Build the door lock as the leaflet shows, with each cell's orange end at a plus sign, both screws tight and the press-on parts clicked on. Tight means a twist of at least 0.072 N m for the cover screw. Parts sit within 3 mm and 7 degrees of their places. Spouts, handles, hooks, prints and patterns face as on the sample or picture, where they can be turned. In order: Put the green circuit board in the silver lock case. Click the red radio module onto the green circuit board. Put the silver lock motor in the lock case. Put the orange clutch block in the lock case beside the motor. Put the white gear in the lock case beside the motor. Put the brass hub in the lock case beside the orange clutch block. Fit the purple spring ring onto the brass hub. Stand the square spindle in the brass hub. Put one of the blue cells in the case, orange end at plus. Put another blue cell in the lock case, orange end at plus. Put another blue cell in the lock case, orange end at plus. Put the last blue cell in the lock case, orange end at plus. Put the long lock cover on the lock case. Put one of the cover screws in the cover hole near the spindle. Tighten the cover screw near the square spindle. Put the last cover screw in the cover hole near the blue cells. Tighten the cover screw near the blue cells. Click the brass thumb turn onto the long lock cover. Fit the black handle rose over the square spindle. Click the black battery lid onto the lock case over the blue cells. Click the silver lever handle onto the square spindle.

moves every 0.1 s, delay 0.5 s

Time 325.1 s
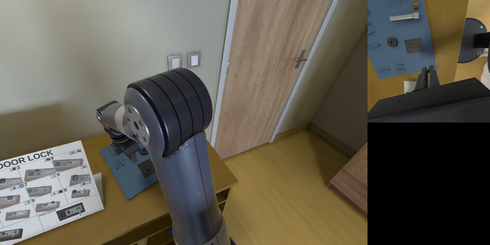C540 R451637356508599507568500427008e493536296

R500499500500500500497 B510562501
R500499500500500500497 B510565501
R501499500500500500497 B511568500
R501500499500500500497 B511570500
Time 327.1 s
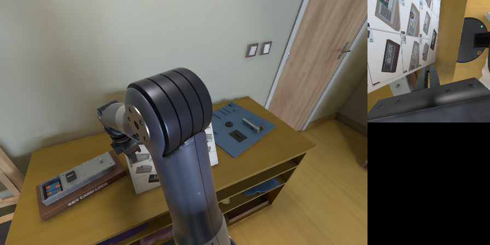C540 R451637357507599507568500427008e494536296

R501500500500500500497 B504521500
R502499501500500500497 B502515500
R501499500500500500497 B501509500
R501499499500500500497
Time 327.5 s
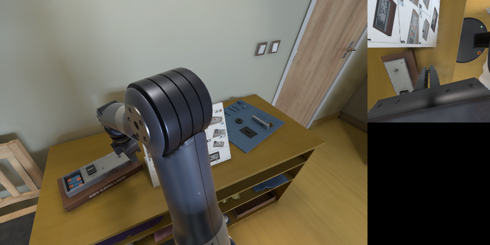C540 R451637357508599507568500427008e494536296

hold
R502500500500500501497
R501500500500500501497
hold
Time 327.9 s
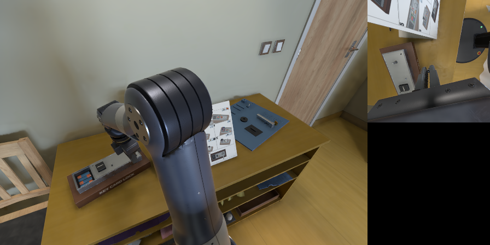C540 R451637357508599507568500427008e494536297

R500499500500500500497
R501499500500500500497
R501499500500500500497
hold
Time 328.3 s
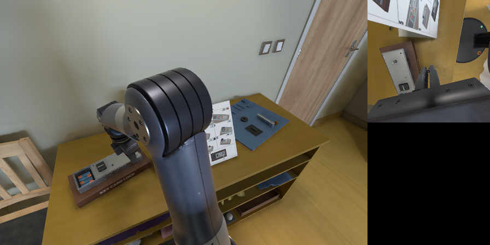C540 R451637356507599507568500427008e493536296

R501500500500500500497
R500501502500501500497
R498504509500502500497
R496508519500505500500
R493514532500509500500
R491518541501513500500
R489522545501515500500
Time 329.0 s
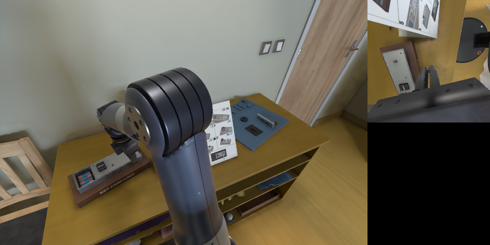C540 R451637357507599507568500427008e493536296

R489525544501516500500
R491528537501514499500
R494527526501510499500
R498522513501505500497
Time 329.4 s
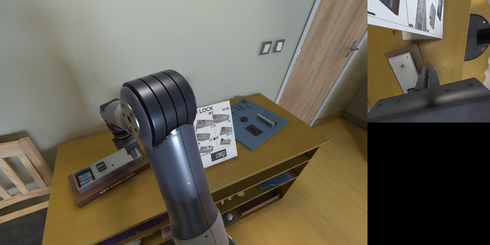C540 R448643370509599506557500418008e487542308

R500515503501501501497
R500507499501500501497
R500501499501500500497
R501499499500500500497
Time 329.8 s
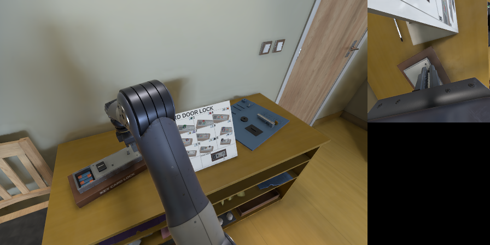C540 R444654385511599504541499409008e480552320

hold
hold
hold
hold
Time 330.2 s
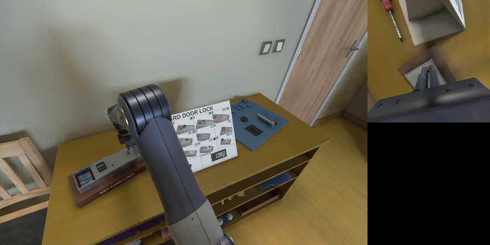C540 R444659387511599505538501408008e478556324

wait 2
R500501499
R500502498
R500503497
R500504498
R500505499
R501504499
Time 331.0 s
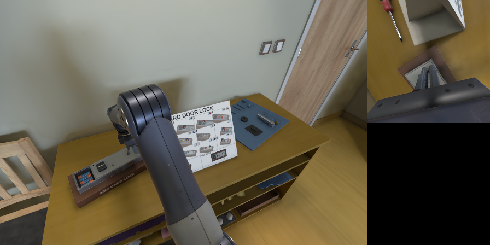C540 R444659387511599505538500408008e478556324

R501504499
R501506499
hold
hold
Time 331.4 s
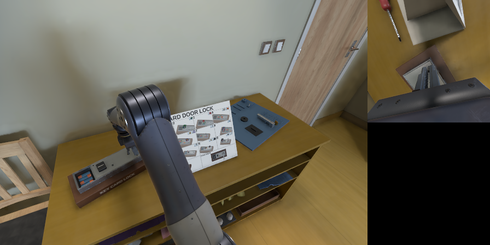C540 R444661386511599505538500408008e477557325

R501504499
R501502499
R501502500
R500501500
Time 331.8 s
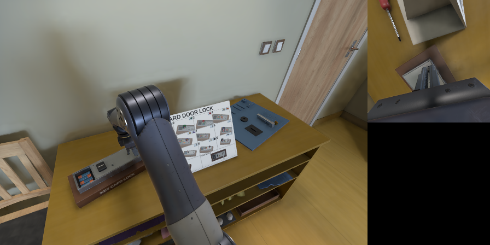C540 R443662386511599505538501408008e477557325

hold
R500501499500500500497
R500501499500500500497
R501501498
hold
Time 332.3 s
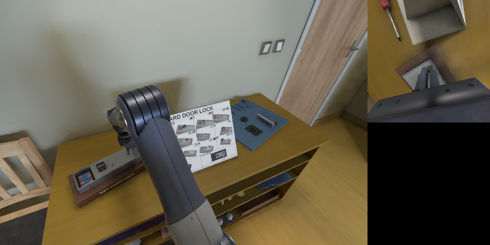C540 R443662386511599505538500408008e477557325

R502501498
hold
R503501499
hold
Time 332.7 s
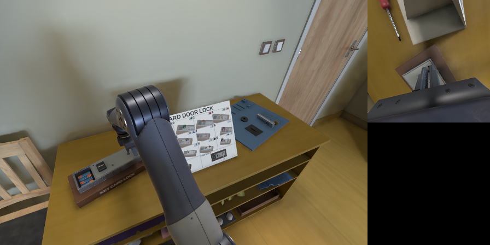C540 R443662386511599505538501408008e477557325

R503501500
hold
R502501501
R501501501
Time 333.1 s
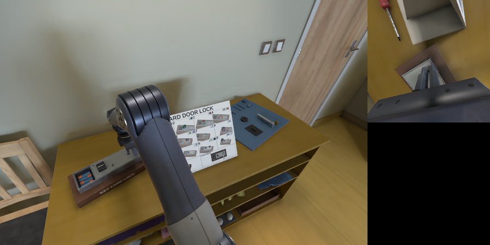C540 R443662386511599505538501408008e477556324

hold
R500501500500500500497
R500501499500500500497
R500501499500500500497
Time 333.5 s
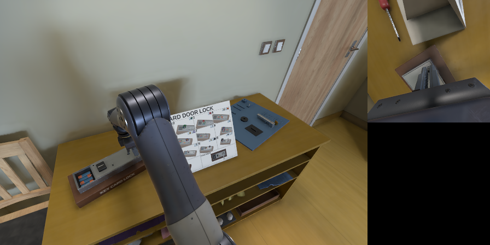C540 R444662386511599505538500408008e477557325

hold
hold
hold
hold
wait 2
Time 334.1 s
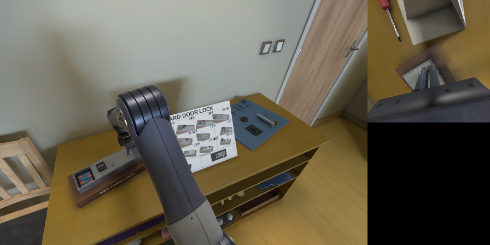C540 R443662386511599505538500408008e477557325

R500501500
R499501501
hold
R500502499500500500497
R500502498500500500497
R500502497
hold
R501502497
R502502497
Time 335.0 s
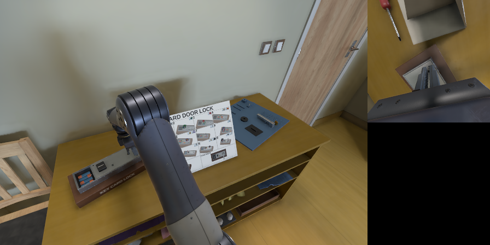C540 R443662387511599505538500408008e477557325

R503501497
R504501498
R504501499
hold
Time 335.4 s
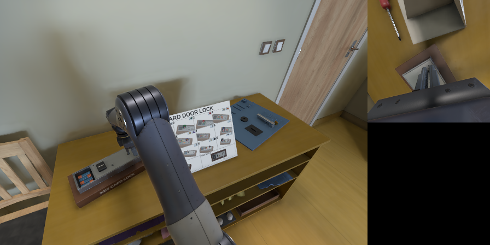C540 R443662386511599505538500408008e477557325

R504501500
R504501501
hold
R502501502
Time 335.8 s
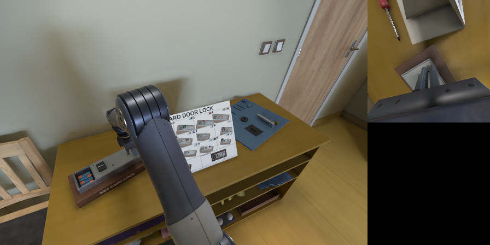C540 R443662385511599505538500408008e477556324

R501501502500500500497
R500501502500500500497
R500501501500500500497
R499500501
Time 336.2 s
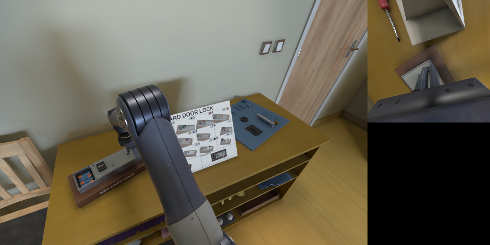C540 R444662386511599505538500408008e477556325

hold
R500500498500500500497
R500499497501500500497
R500499497
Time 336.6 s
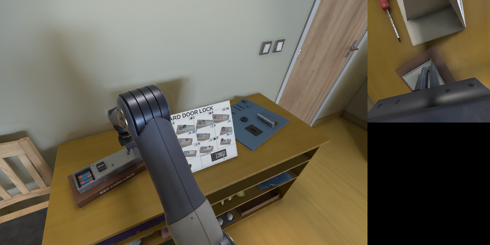C540 R444662386511599504538500408008e477557325

hold
hold
R500500499
R500502499
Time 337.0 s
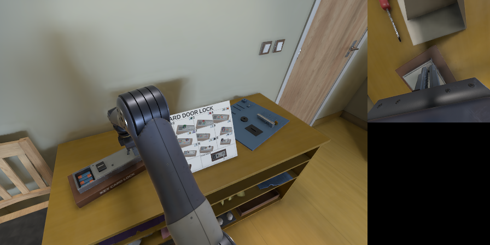C540 R444662386511599505538500408008e477557325

R501503499
R501502500
R501502500
R501502500499500501497
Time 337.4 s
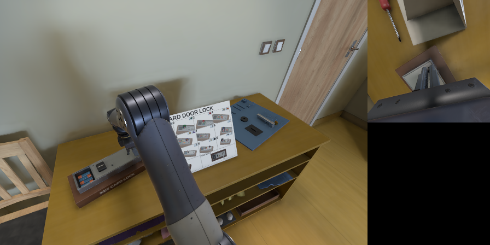C540 R444662386512599505538500408008e477557325

R501502500500500501497
R501502499500500500497
R501502499500500500497
R501502499500500500497
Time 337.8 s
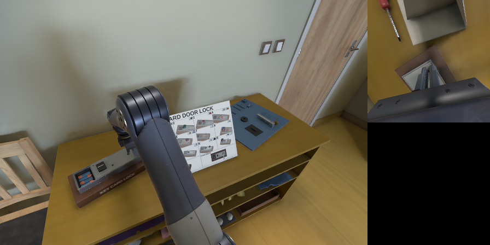C540 R443663386511599505538500408008e477557325

R501502499500500500497
R501502500500500500497
R501502500500500500497
hold
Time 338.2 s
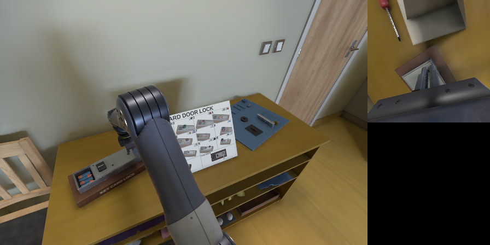C540 R443663386511599505539501408008e477557325

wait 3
R500502501
R500502500
hold
R500502499
R500502498
R501502498
hold
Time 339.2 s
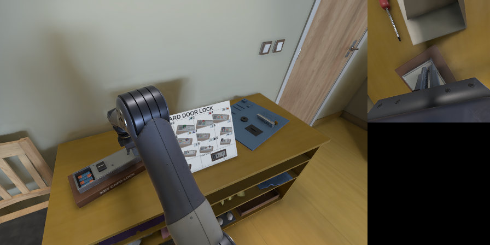C540 R443663387511599505538500408008e476557325

R502502498
R503502498499500500500
hold
R503502499
R503502500
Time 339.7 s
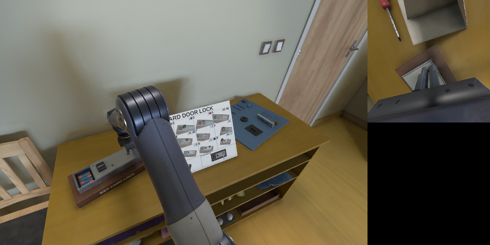C540 R443663386511599506539501408008e477557325

R502502501499500500497
R501502501500500500497
R501502501500500499497
R501502500
R501502499
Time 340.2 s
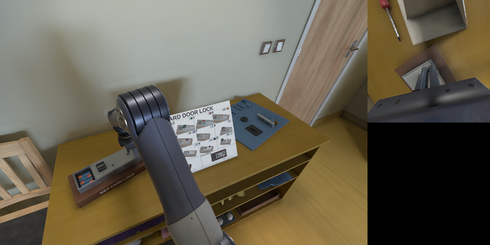C540 R444663386510599505539501408008e477557325

hold
R501502499500500500497
R501502499500500500497
R501502499500500500497
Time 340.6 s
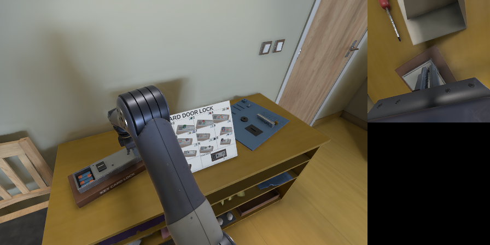C540 R444663387511599505539500408008e477557326

R501502499500500500497
R501502499500500501497
R501502499500500501497
R500502500
R499502501
hold
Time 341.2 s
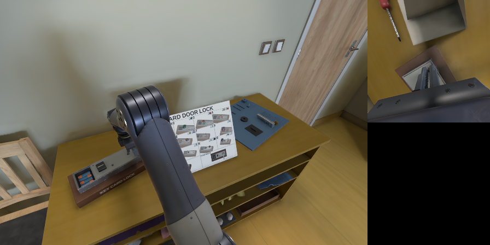C540 R443663387511599505539500408008e477557325

R499502500500500500500
R499502499
R499502498
hold
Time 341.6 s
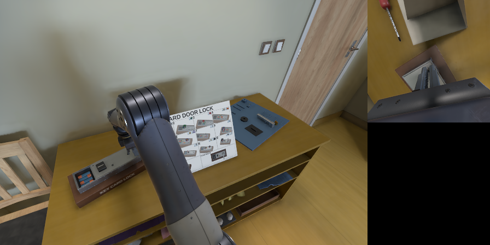C540 R443663387511599505539500408008e477557326

R501501498
R502501497
hold
R503501497
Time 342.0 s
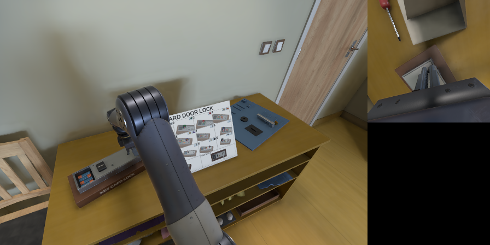C540 R443663386511599505539500408008e476558325

R503501498
R503501499
R503501500
R504501500499500500497
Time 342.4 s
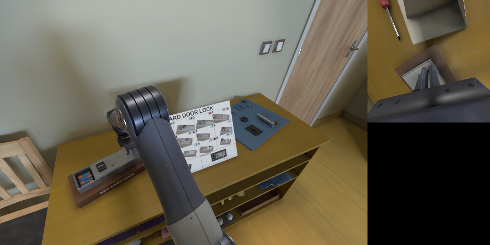C540 R443663386511599505539501408008e476557325

R503500501
R503500501
R502500501
R502500502
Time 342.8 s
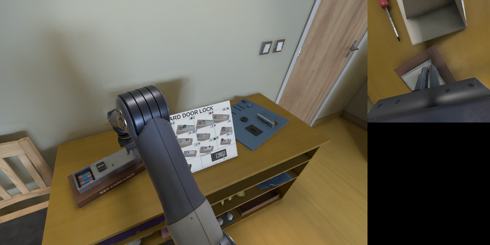C540 R444663386511599505539501408008e477557325

R501500502
hold
R500499502
R500499501
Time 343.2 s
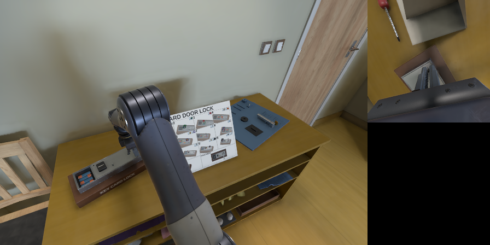C540 R444663386510599504539500408008e477557325

R500499499
R500499499501500500497
R501499499501500500497
R501499500501500500497
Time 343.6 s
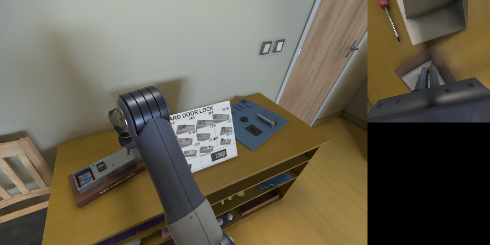C540 R444663387511599504539499408008e477558326

R501499500500500500497
R501499499500500500497
hold
R501499499500500501497
